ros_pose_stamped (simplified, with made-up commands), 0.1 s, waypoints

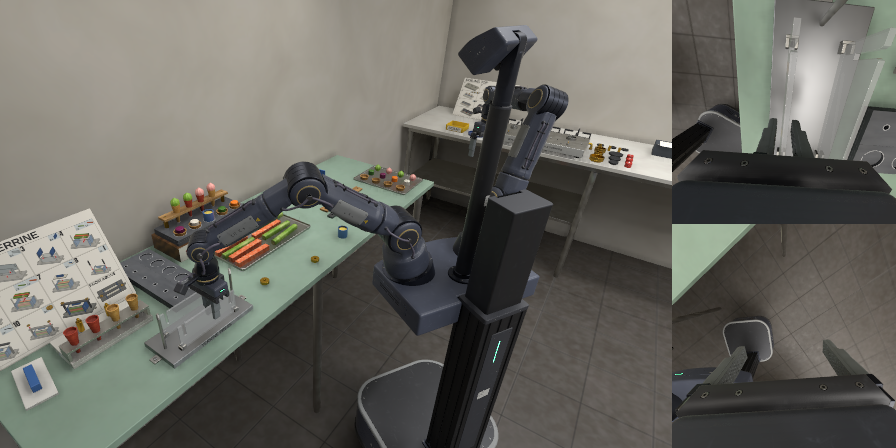R 387 -405 315, 0 0 -100, 0 -100 0, 110. L 152 741 68, 0 0 -100, 87 50 0, 20. Base. Camera -793 826 888, 77 -38 -50, -43 -90 3
right_pose: {position: {x: 0.3868, y: -0.4052, z: 0.3153}, orientation: {x: 1.000, y: 0.000, z: -0.001, w: 0.000}}
right_gripper: {position: 0.1100}
left_pose: {position: {x: 0.1523, y: 0.7411, z: 0.0675}, orientation: {x: 0.501, y: 0.866, z: -0.001, w: 0.002}}
left_gripper: {position: 0.0197}
base: {forward: 0.0000, left: 0.0000, turn_left: 0.000}

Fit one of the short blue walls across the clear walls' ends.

right_pose: {position: {x: 0.3871, y: -0.4056, z: 0.3151}, orientation: {x: 1.000, y: 0.000, z: 0.000, w: 0.000}}
left_pose: {position: {x: 0.1530, y: 0.7411, z: 0.0814}, orientation: {x: 0.501, y: 0.865, z: -0.002, w: 0.004}}
base: {forward: -0.0007, left: 0.0002, turn_left: 0.001}
